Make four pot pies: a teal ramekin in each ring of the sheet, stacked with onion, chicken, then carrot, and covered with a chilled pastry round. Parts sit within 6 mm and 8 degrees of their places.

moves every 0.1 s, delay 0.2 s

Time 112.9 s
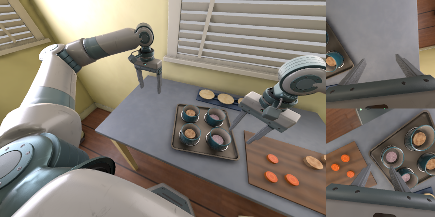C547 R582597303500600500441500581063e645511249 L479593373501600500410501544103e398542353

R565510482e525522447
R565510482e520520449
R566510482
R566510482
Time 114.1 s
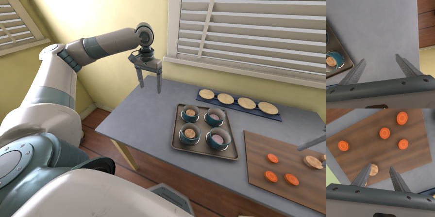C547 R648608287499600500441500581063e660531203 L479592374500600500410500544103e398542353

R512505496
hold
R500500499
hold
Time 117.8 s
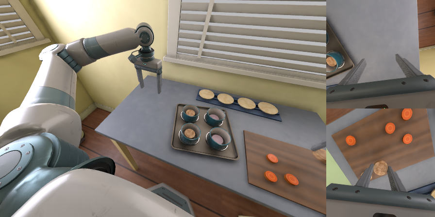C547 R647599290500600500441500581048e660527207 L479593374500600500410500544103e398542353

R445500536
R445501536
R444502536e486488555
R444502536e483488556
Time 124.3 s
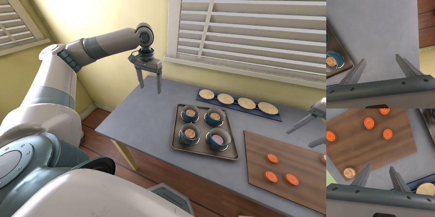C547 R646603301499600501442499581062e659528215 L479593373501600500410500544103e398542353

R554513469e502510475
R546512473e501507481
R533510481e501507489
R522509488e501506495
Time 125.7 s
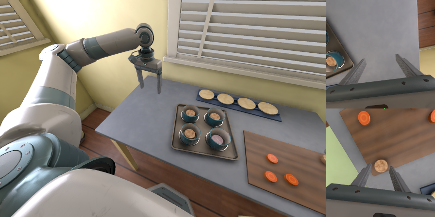C547 R674611287500600500442500581062e661534203 L479593374500600500410500544103e398542353

hold
hold
R499506499
R499513499
R499516499
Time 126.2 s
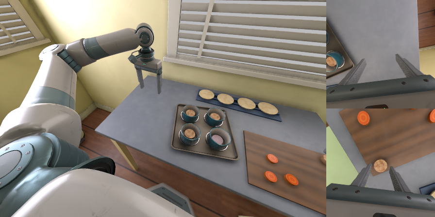C547 R674611287500600500442500581062e661534203 L479593374500600500410500544103e398542353

R499514500
R499509500
R499505499
R499502499
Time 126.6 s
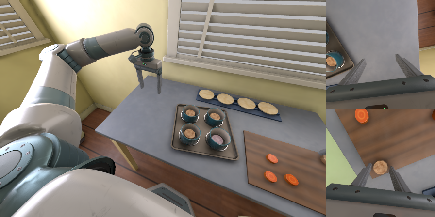C547 R674617287500600500442500581062e661536203 L479593374500600500410500544103e398542353

hold
hold
R500499500500500500485
hold
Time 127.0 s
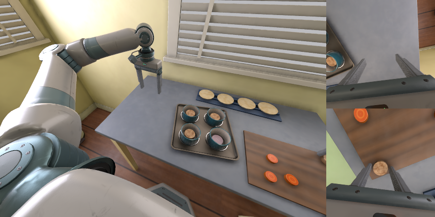C547 R674617287500600500442500581062e661536203 L479593374500600500410500544103e398542353

hold
R499499499
R499497499
R499488499
R498476499
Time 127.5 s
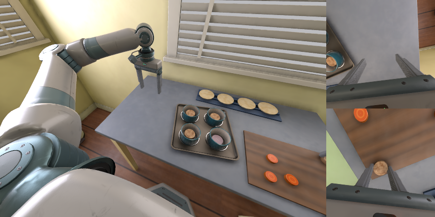C547 R674617287500600500442500581049e661536204 L479593374500600500410500544103e398542353

R494462500
R488453502
R473453505e497481504
R458462508
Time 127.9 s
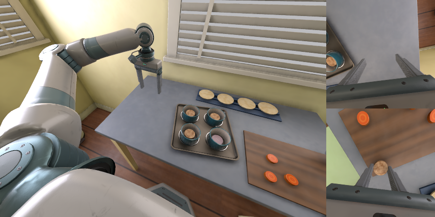C547 R672607287500600500442499581049e661533203 L479593374500600500410500544103e398542353

R445477511
R439489512
R436498513
R435501513e497488526
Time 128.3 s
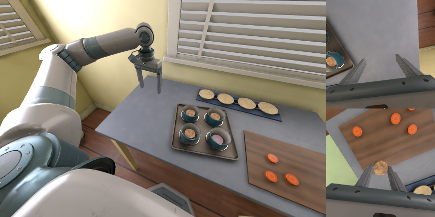C547 R656597291500600500442500581049e660528205 L479593374500600500410500544103e398542353

R434502513
R434502513
R434502513
R434502513e492487540
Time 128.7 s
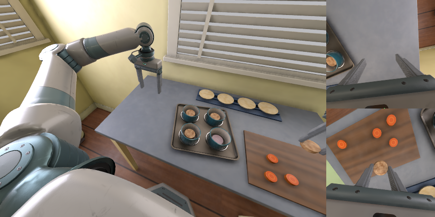C547 R634597295501600500442500581049e659524214 L479593374500600500410500544103e398542353

R435502513e489485544
R435501513
R435501513
R434501513
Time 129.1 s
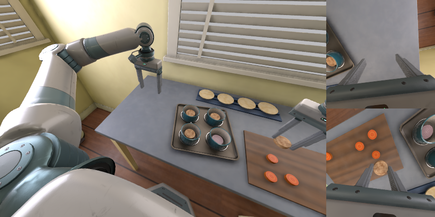C547 R612599300501600500442500581049e655519228 L479593374500600500410500544103e398542353

R435501513e478487553
R435502513e473485555
R435502513
R436502512
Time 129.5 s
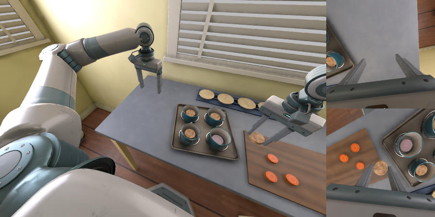C547 R589599304500600500442500581049e648514246 L479593373500600500410500544103e398542353

R442503511
R451504509
R464505507
R476506504e484500521
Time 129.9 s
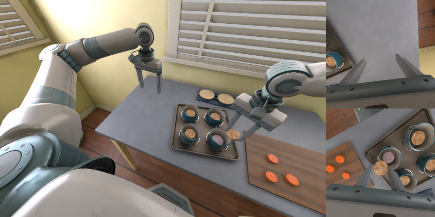C547 R569600308500600500442500581049e637511263 L479593373500600500410500544103e398542353

R488504501
hold
R499500499
hold
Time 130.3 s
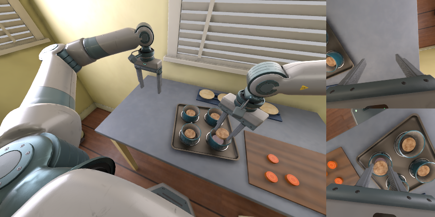C547 R563602309500600500442500581049e633511268 L479593373501600500410500544103e398542353

hold
hold
hold
R502500498
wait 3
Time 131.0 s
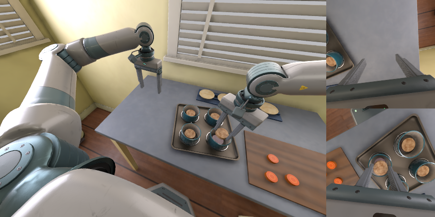C547 R563602309500600500442500581049e633511268 L479593373501600500410501544103e398542353

hold
R501505499
R501511499
R501517498
R500519498
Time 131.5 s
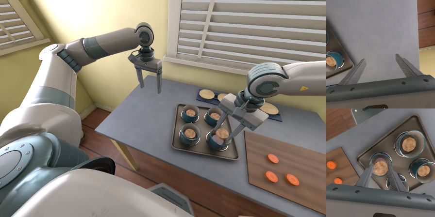C547 R563603310500600500442500581049e634512268 L479593373501600500410501544103e398542353

R500518499
R500516499
R500511499
R500507498
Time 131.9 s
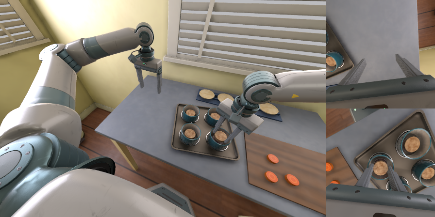C547 R563610309500600500442500581049e634516270 L479593373501600500410501544103e398542353

hold
R500501499500499500505
hold
hold
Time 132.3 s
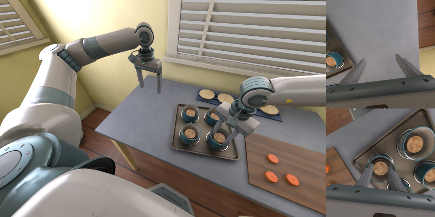C547 R563612309500600500442500581049e634518271 L479593373501600500410501544103e398542353

hold
R501499499500500500497
hold
hold
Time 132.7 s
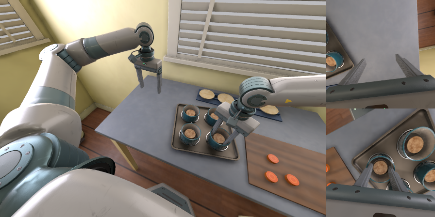C547 R563612309500600500441500581053e634518271 L479593373501600500410501544103e398542353

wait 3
R500488498
R500474498e499483493
R503457497e500474486
R508449495e503471479
